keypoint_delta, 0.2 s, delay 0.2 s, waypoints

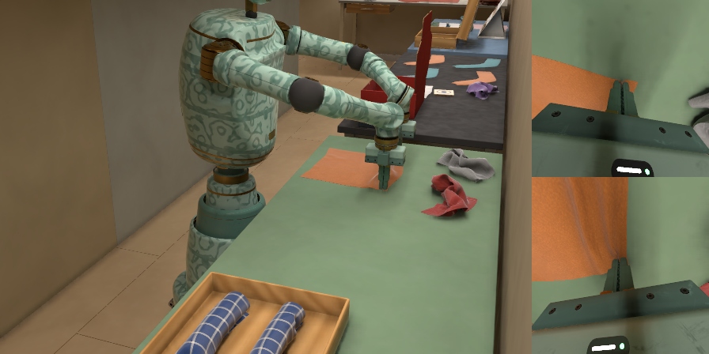R 348 698 1653, 1 100 -1, 94 -1 -34, 2. L 437 698 1908, 0 100 -1, 93 -1 -37, 2. Base. Camera 1512, 0 38 93, 100 0 0

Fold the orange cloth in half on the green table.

R494485503501499499492500502 L494485502494499504502499501 B500501500
